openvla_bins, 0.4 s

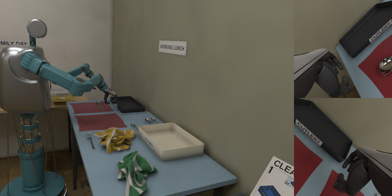R -270 49 1721, -5 97 24, 92 -5 38, 10, tips 18 29 106, 18 64 108, 7 44 74. L -444 -73 2047, -6 97 24, -92 4 -39, 11, tips 17 -28 106, 18 -66 108, 7 -44 74. Base. Camera 551, 5 -97 -24

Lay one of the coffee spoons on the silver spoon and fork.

166 143 76 128 128 128 27 128 128 128 128 128 128 128 128 128 128 128 128 128 128 128 31 128 128 128 128 128 128 128 128 128 128 128 128
